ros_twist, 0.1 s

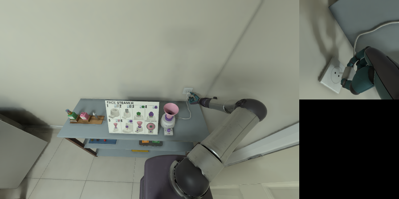R 706 -238 161, 92 39 1, 1 1 -100, 19, tips 15 24 124, 16 72 125, 6 45 62, -10 42 56, -22 41 51. Base. Head 0 49. Camera 21 151 874, 66 0 -75, 0 -100 0

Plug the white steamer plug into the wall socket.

twist: {linear: {x: 0.047, y: 0.001, z: 0.012}, angular: {x: 0.00, y: 0.00, z: 0.00}}
gripper: {position: 0.004}
thumb: {thumb_x: 0.000, thumb_y: 0.000, thumb_z: 0.000}
index: {index_x: 0.000, index_y: 0.000, index_z: 0.000}
middle: {middle_x: 0.000, middle_y: 0.000, middle_z: 0.000}
ring: {ring_x: 0.000, ring_y: 0.000, ring_z: 0.000}
little: {little_x: 0.000, little_y: 0.000, little_z: 0.000}
cmd_vel: {linear: {x: 0.000, y: 0.000}, angular: {z: 0.00}}
head: {pan: 0.00, tilt: 0.00}
